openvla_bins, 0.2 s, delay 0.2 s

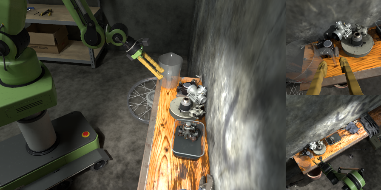R 79 -102 1015, 70 59 40, -15 68 -72, 32. Camera 691, 0 -77 -63

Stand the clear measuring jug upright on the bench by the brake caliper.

121 123 124 128 128 128 85
